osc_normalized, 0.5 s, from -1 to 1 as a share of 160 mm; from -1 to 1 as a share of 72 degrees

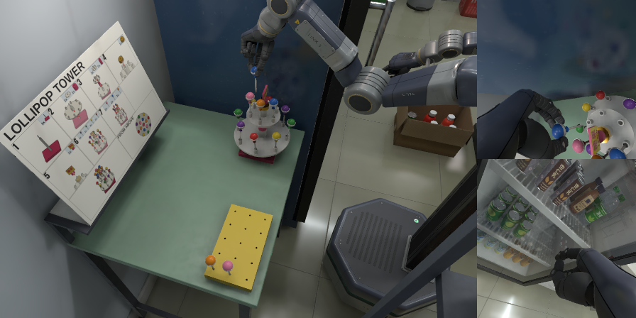R 261 -311 855, -2 -21 -98, 100 -7 0, 0, tips 33 78 95, 29 110 122, 6 40 64, -10 37 59, -22 38 55. L 628 148 1085, 4 36 -93, -67 71 24, 17, tips 15 -30 124, 23 -61 125, 6 -63 125, -10 -43 56, -22 -42 51. Base. Camera 303 864 1652, 30 -55 -78, -89 -46 -1

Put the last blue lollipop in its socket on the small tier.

[0.000, 0.000, 0.000, 0.000, 0.000, 0.000, 1.00, 0.000, 0.000, 0.000, 0.000, 0.000, 0.000, 0.000, 0.000, 0.000, 0.000, 0.000, 0.000, 0.000, 0.000, 0.000, 0.012, -0.012, -0.111, -0.001, 0.000, -0.045, 0.94, 0.001, 0.024, 0.012, -0.001, -0.007, 0.005, 0.002, -0.009, 0.006, 0.000, 0.000, 0.000, 0.000, 0.000, 0.000, 0.000, 0.000, 0.000]
